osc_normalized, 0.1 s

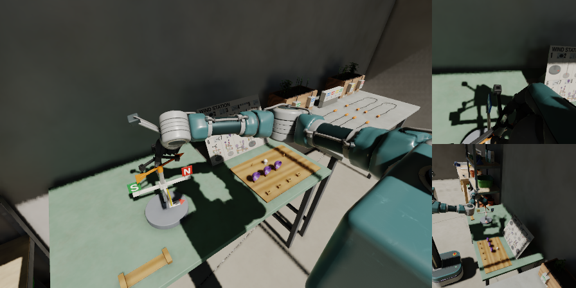R 629 111 261, 22 31 -93, 81 -58 0, 15, tips 15 25 124, 16 68 125, 7 43 70, -10 41 61, -21 39 55. Base. Camera 88 270 683, 67 -49 -56, -58 -81 2

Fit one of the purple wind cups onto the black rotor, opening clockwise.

[-0.009, -0.010, 0.031, 0.000, 0.000, 0.000, 0.66, 0.000, 0.000, 0.000, 0.000, 0.000, 0.000, 0.005, -0.001, 0.006, 0.000, -0.004, 0.008, 0.000, 0.000, 0.000, 0.000, 0.000, 0.000]
